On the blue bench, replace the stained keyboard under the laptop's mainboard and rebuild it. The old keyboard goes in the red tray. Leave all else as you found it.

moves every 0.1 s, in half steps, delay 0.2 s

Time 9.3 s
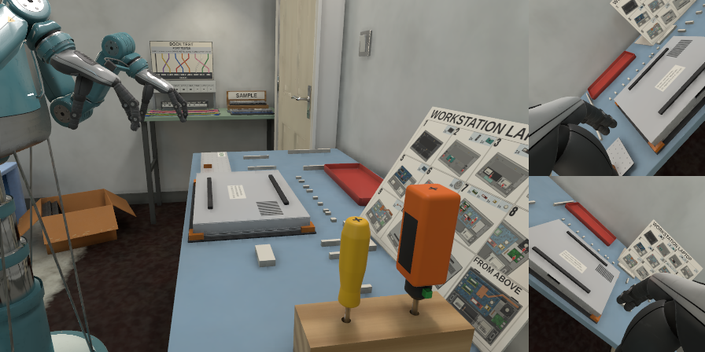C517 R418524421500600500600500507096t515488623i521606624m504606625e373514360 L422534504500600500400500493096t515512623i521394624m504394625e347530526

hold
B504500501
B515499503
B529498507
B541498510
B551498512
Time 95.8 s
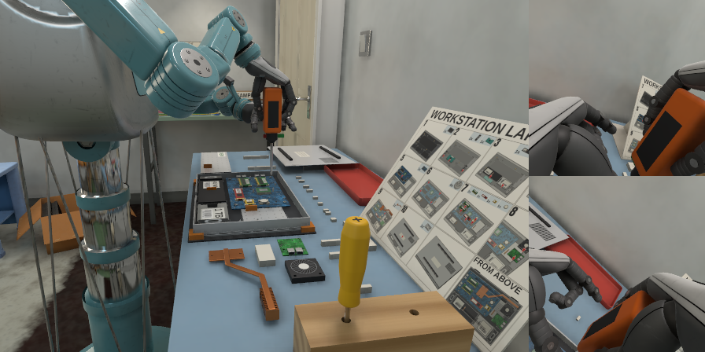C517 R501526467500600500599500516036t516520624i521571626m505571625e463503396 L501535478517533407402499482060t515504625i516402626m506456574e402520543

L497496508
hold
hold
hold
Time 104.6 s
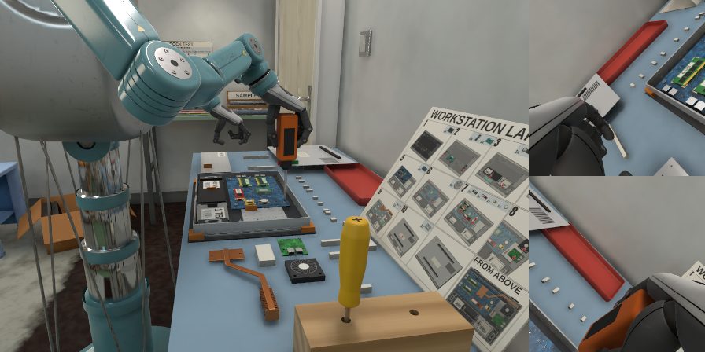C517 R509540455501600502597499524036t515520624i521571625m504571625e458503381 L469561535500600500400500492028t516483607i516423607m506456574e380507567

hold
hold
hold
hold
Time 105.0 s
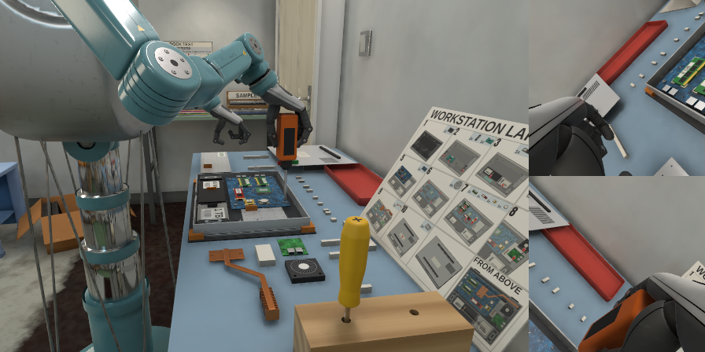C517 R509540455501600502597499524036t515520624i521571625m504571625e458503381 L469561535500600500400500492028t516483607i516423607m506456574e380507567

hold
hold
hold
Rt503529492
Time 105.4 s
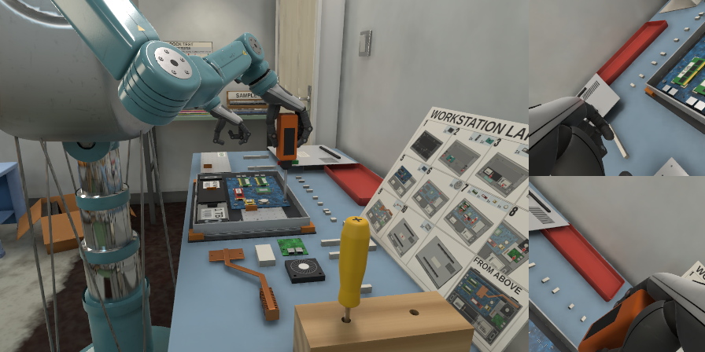C517 R509540455501600502597499524036t515520624i521571625m504571625e458503381 L469561535500600500400500492028t516483607i516423607m506456574e380507567

hold
hold
hold
hold
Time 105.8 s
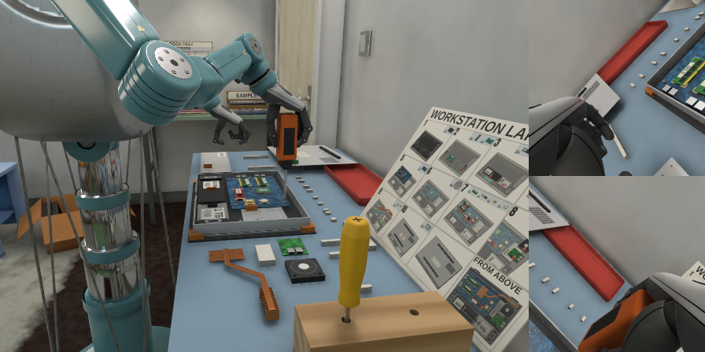C517 R509540455501600502597499524036t515520624i521571625m504571625e458503381 L469561535500600500400500492028t516483607i516423607m506456574e380507567

hold
hold
hold
hold
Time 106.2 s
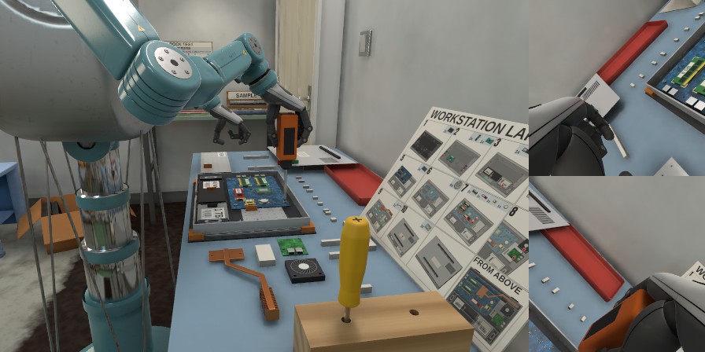C517 R509540455501600502597499524036t515520624i521571625m504571625e458503381 L469561535500600500400500492028t516483607i516423607m506456574e380507567

hold
hold
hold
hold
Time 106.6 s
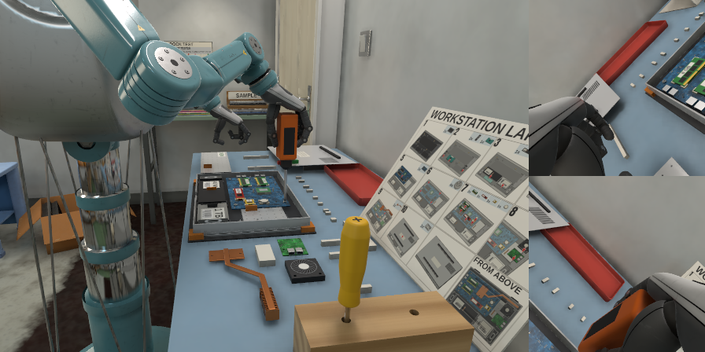C517 R509540455501600502597499524036t515520624i521571625m504571625e458503381 L469561535500600500400500492028t516483607i516423607m506456574e380507567

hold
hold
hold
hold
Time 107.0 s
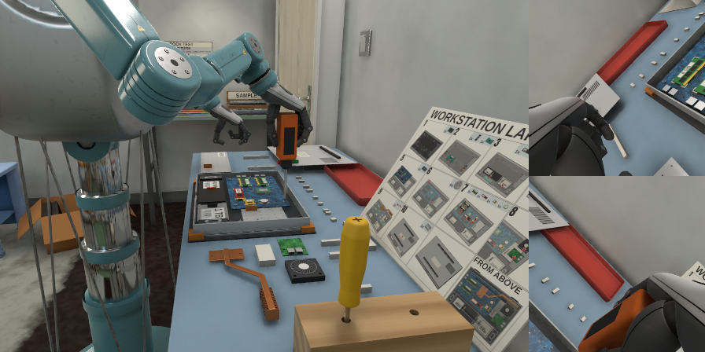C517 R509540455501600502597499524036t515520624i521571625m504571625e458503381 L469561535500600500400500492028t516483607i516423607m506456574e380507567

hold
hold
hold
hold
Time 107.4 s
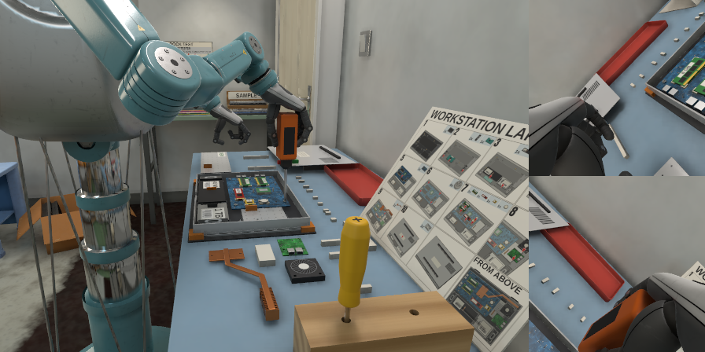C517 R509540455501600502597499524036t515520624i521571625m504571625e458503381 L469561535500600500400500492028t516483607i516423607m506456574e380507567

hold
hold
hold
R498512498
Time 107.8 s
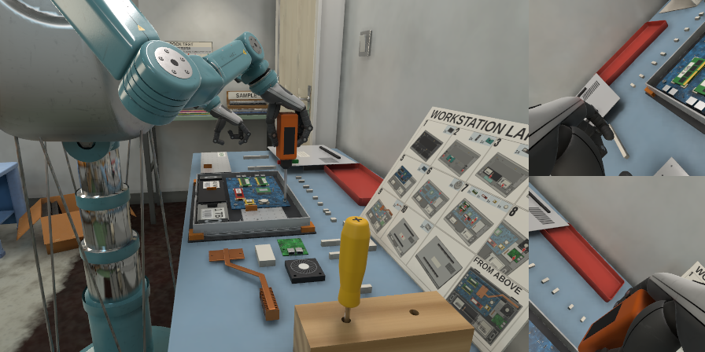C517 R509539455501600502597499524036t515520624i521571625m504571625e458503381 L469561535500600500400500492028t516483607i516423607m506456574e380507567

hold
hold
hold
hold
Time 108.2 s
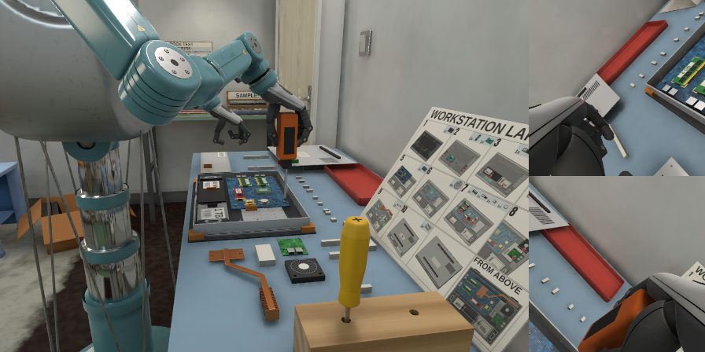C517 R509539455501600502597499524036t515520624i521571625m504571625e458503381 L469561535500600500400500492028t516483607i516423607m506456574e380507567

hold
hold
hold
hold
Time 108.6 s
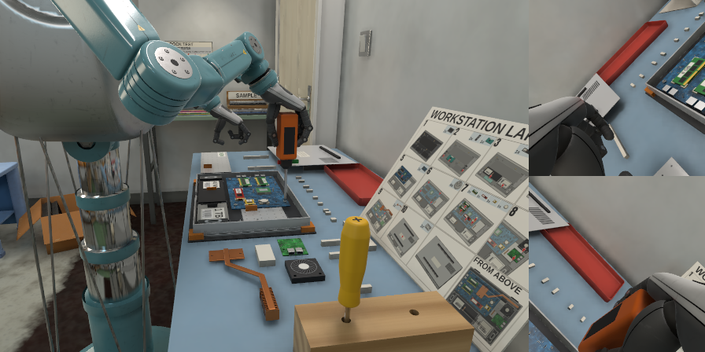C517 R509539455501600502597499524036t515520624i521571625m504571625e458503381 L469561535500600500400500492028t516483607i516423607m506456574e380507567

hold
hold
hold
hold
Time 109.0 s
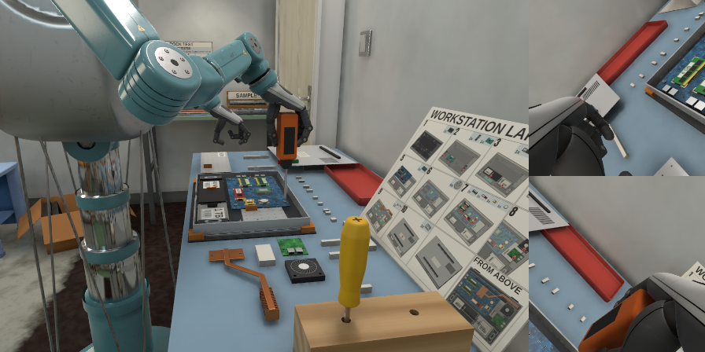C517 R509539455501600502597499524036t515520624i521571625m504571625e458503381 L469561535500600500400500492028t516483607i516423607m506456574e380507567

hold
hold
hold
R498506498
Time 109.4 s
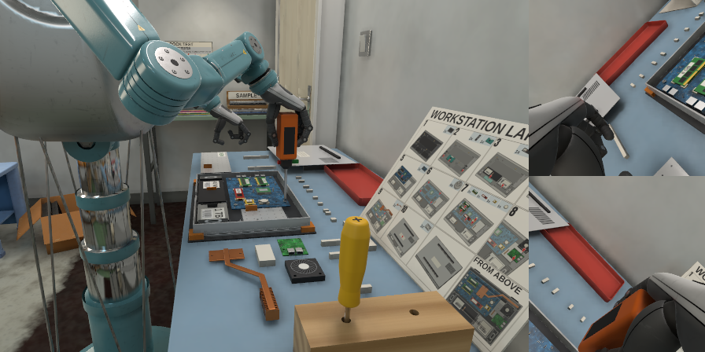C517 R509539455501600502597499524036t515520624i521571625m504571625e458503381 L469561535500600500400500492028t516483607i516423607m506456574e380507567

R498500498
hold
R500498500
R500496500
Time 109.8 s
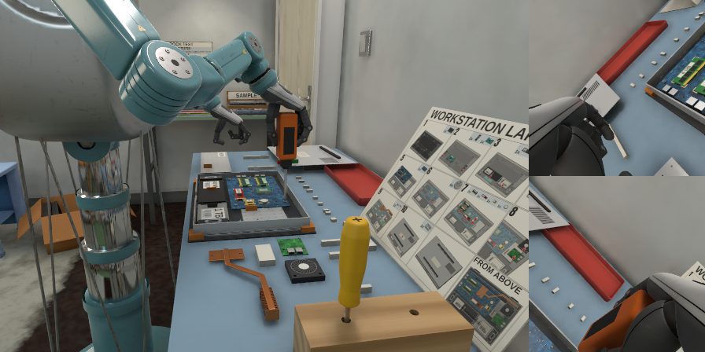C517 R509539455500600501597499524036t515520624i521571625m504571625e458503381 L469561535500600500400500492028t516483607i516423607m506456574e380507567

R500492500
R500486500
R498482500
R482478497500498500500
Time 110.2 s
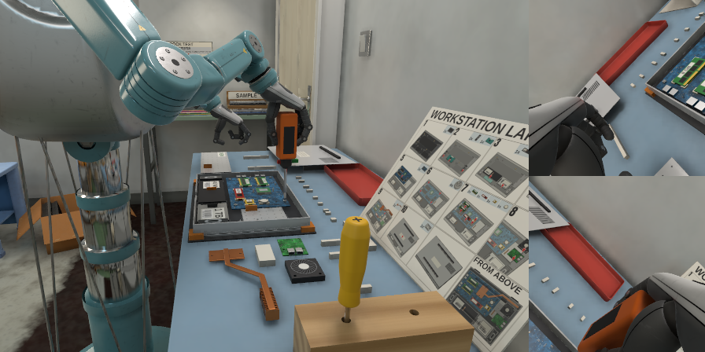C517 R509539455500600501597499524036t515520624i521571625m504571625e458503381 L469561535500600500400500492028t516483607i516423607m506456574e380507567

R462474494500496500500
R435480490500494500500
R413492486500494500500
R401498485500492500500e466510466
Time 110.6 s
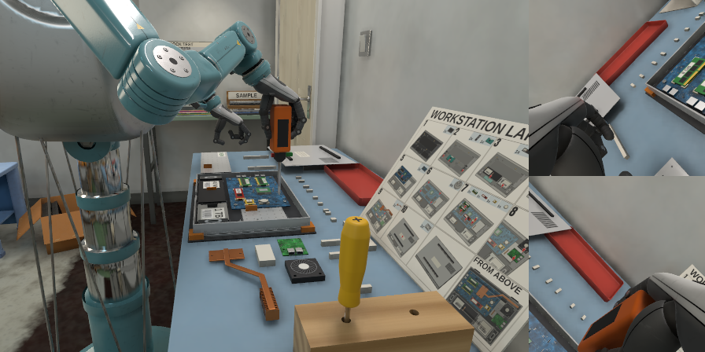C517 R504534454501600502597499526036t515520624i521571625m504571625e458503379 L469561535500600500400500492028t516483607i516423607m506456574e380507567

R403500484500492500500e466508468
R425508487500494502500e470508476
R448514493500496502500e475508484
R472512496
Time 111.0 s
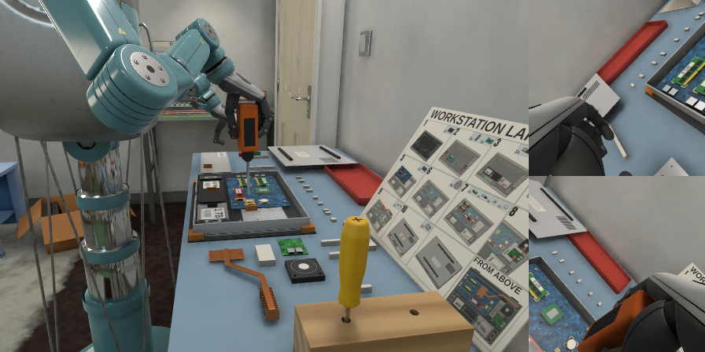C517 R486534451501600502595498530036t515520624i521571625m504571625e451505372 L469561535500600499400500492028t516483607i516423607m506456574e380507567

R486506499
hold
hold
hold
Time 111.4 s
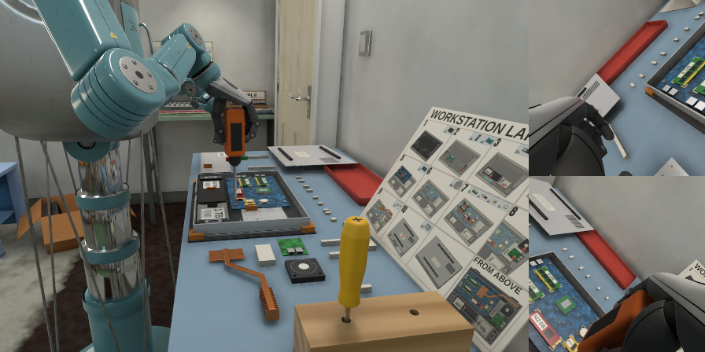C517 R479536450500600502595499532036t515520624i521571625m504571625e447506370 L469561535500600500400500492028t516483607i516423607m506456574e380507567

R500506500498498500500
R500512500
R498514500
R498514500500498498500
R500516500
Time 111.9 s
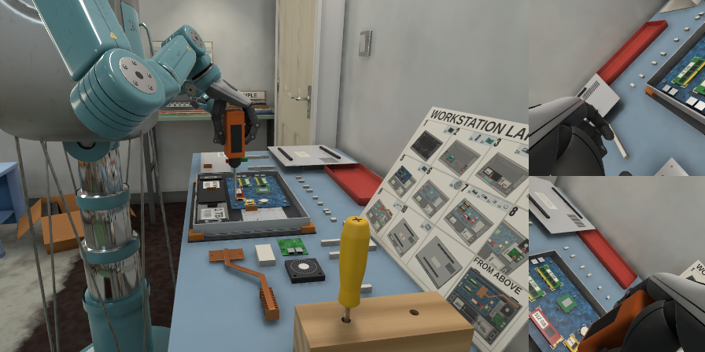C517 R479538450500600501594499533036t515520624i521571625m504571625e446507370 L469561535500600500400500492028t516483607i516423607m506456574e380507567

R500516500
hold
R500510498
hold
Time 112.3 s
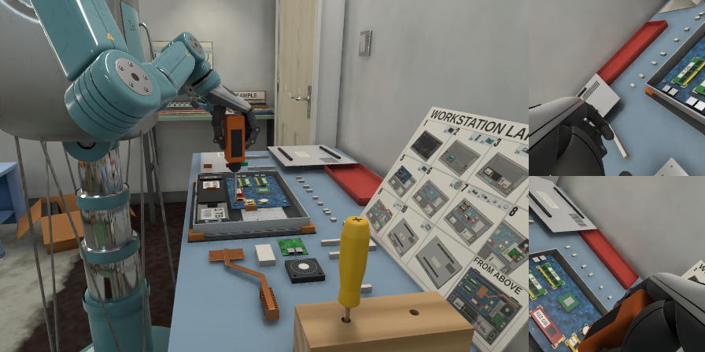C517 R479540450501600502594498534036t515520624i521571625m504571625e445507369 L469561535500600500400500492028t516483607i516423607m506456574e380507567

hold
hold
hold
hold
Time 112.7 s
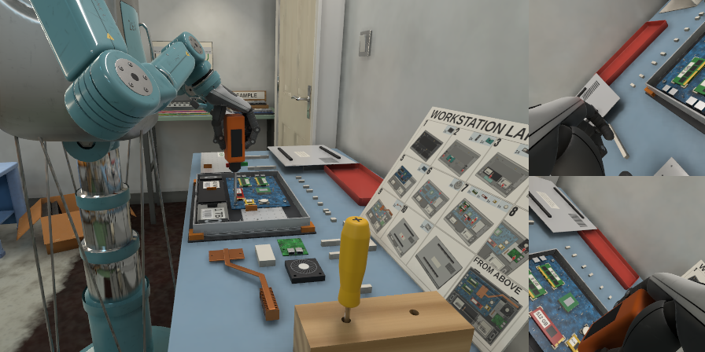C517 R479540450501600502594498534036t516520624i521571625m504571625e445507369 L469561535500600500400500492028t516483607i516423607m506456574e380507567

hold
hold
hold
hold
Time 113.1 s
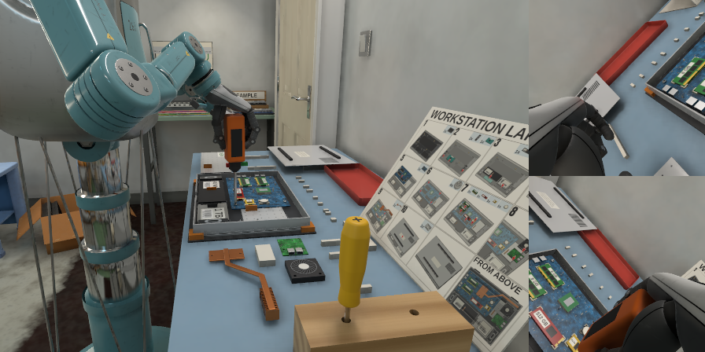C517 R479540450501600502594498534036t516520624i521571625m504571625e445507370 L469561535500600500400500492028t516483607i516423607m506456574e380507567

hold
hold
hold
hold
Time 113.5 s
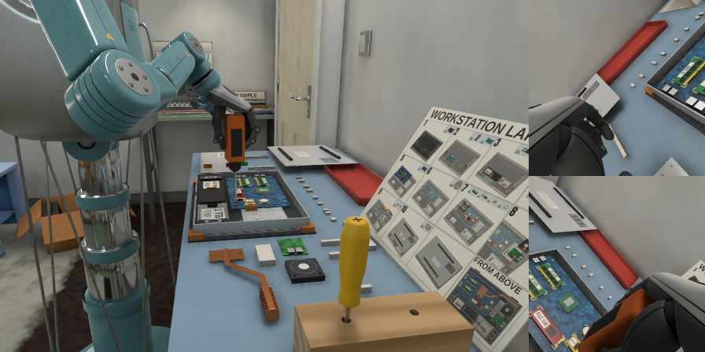C517 R479540450501600502594498534036t516520624i521571625m504571625e445507370 L469561535500600500400500492028t516483607i516423607m506456574e380507567

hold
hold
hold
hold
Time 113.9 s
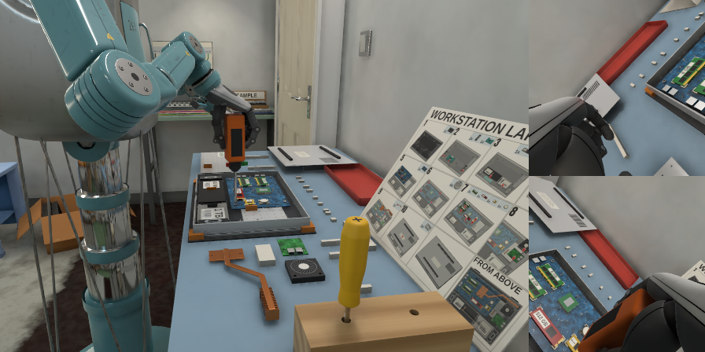C517 R479540450501600502594498534036t516520624i521571625m504571625e445507370 L469561535500600500400500492028t516483607i516423607m506456574e380507567

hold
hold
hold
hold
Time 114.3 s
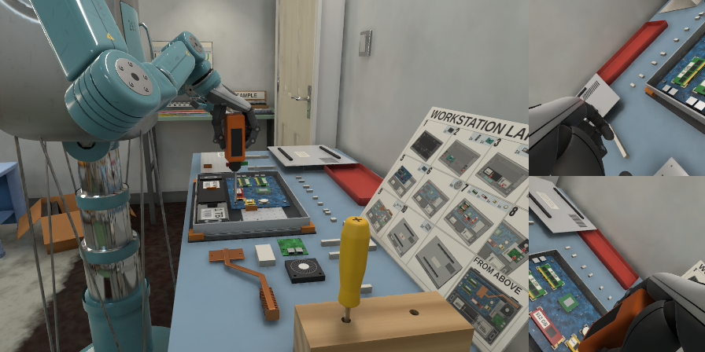C517 R479540450501600502594498534036t516520624i521571625m504571625e445507370 L469561535500600500400500492028t516483607i516423607m506456574e380507567

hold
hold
R498514496
hold
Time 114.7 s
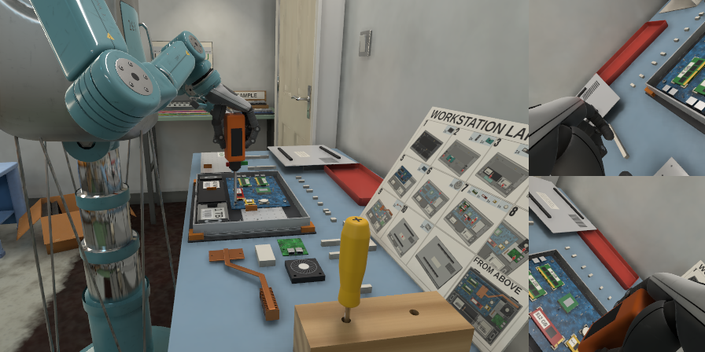C517 R479540450501600502594498534036t516520624i521571625m504571625e445507370 L469561535500600500400500492028t516483607i516423607m506456574e380507567

hold
hold
hold
hold
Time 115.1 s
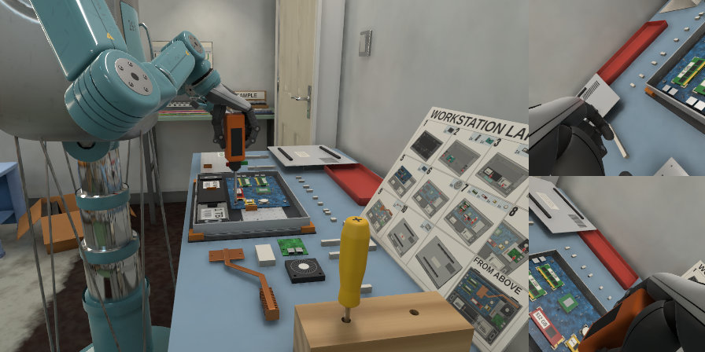C517 R479540450502600502594498534036t516520624i521571625m504571625e445507369 L469561535500600500400500492028t516483607i516423607m506456574e380507567

hold
hold
hold
hold
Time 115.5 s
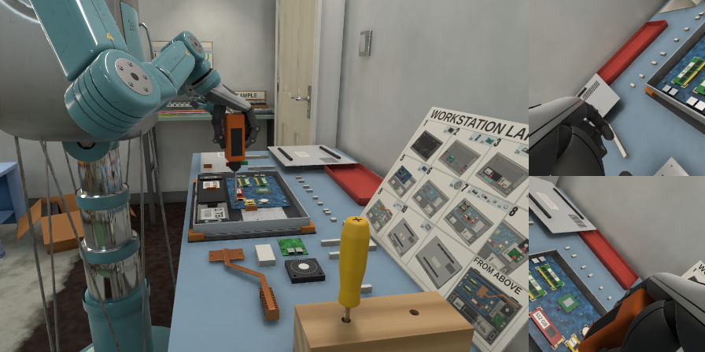C517 R479540450502600502594498534036t516520624i521571625m504571625e445507369 L469561535500600500400500492028t516483607i516423607m506456574e380507567

hold
hold
hold
hold
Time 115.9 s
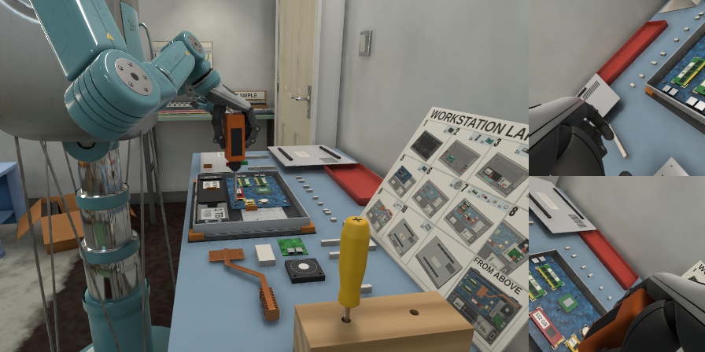C517 R479540450502600502594498534036t516520624i521571625m504571625e445507369 L469561535500600500400500492028t516483607i516423607m506456574e380507567

hold
hold
R498508498
R498502498
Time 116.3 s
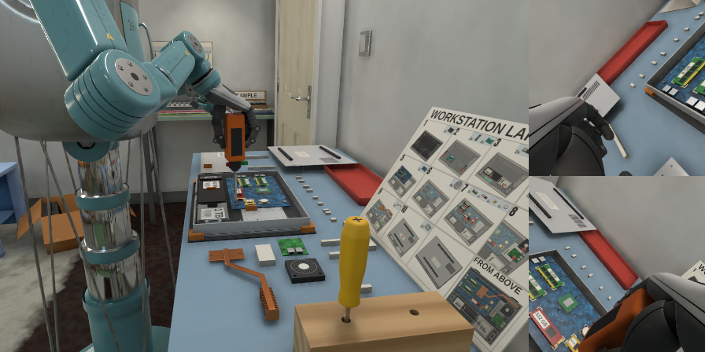C517 R479540450502600502594498534036t516520624i521571625m504571625e445507369 L469561535500600500400500492028t516483607i516423607m506456574e380507567

R500500498
hold
R500498498
R500494500
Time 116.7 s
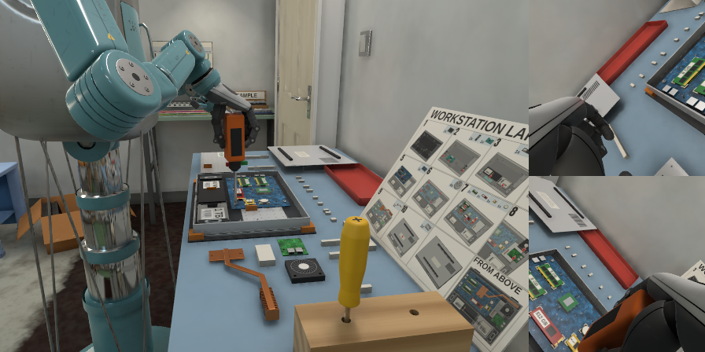C517 R479539450501600501594499534036t516520624i521571625m504571625e446507370 L469561535500600500400500492028t516483607i516423607m506456574e380507567

R500490500
R500484504
R497476516500498500500
R494472536500494500500
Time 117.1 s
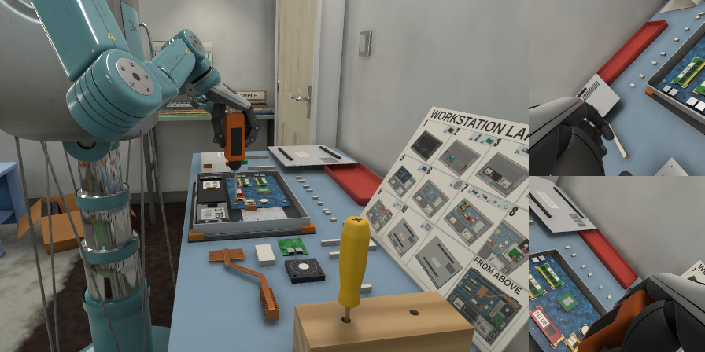C517 R479539450501600501594499534036t516520624i521571625m504571625e446507370 L469561535500600500400500492028t516483607i516423607m506456574e380507567

R490480563500488500500e526510560
R484492587500482500500e527512576
R483498599500480500500e524512586
R481498599500480500500e520510588
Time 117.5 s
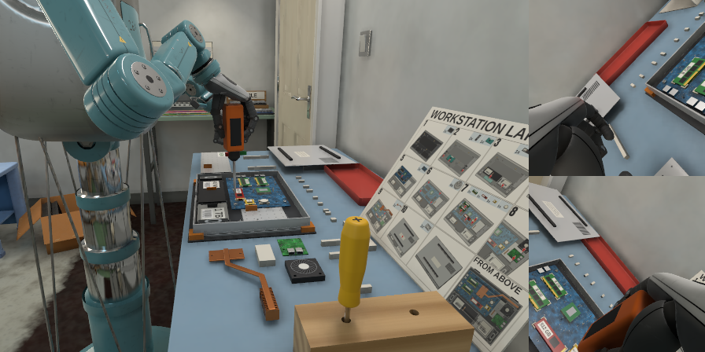C517 R477534457501600501593499538036t516520624i521571625m504571625e449508377 L469561535500600500400500492028t516483607i516423607m506456574e380507567

R481498599500480500500e516506585
R481498599500480500500e513500583
R483498599502480500500e509496581
R484500593502482500500e507492577
